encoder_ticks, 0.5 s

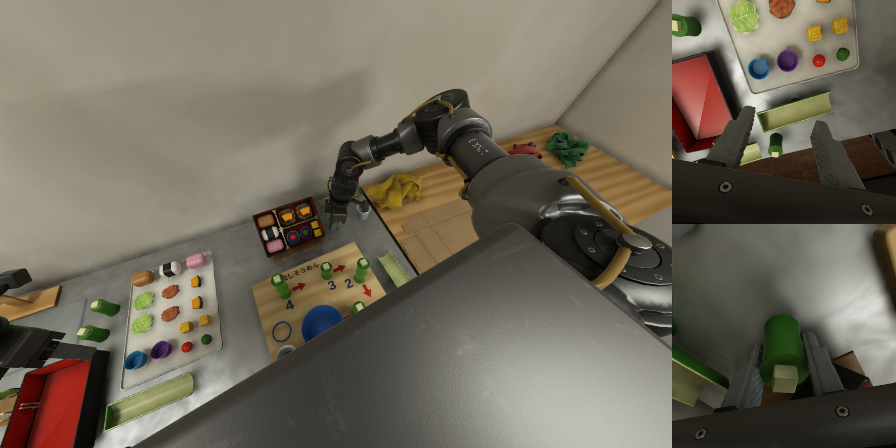R joints 81 35 -118 88 -46 -4 76, 536 -257 32, 7 16 -98, -91 41 0, 35. L joints 116 57 -120 135 -75 5 -50, 381 360 255, 0 0 -100, -57 -82 0, 54. Torso joints 876. Base. Camera 113 -35 711, 50 -28 -82, -49 -87 0
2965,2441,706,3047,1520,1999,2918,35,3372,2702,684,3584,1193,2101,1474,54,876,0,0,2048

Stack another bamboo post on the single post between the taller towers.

3051,2467,721,3145,1451,2028,2878,24,3372,2703,684,3584,1193,2101,1474,54,876,0,0,2048
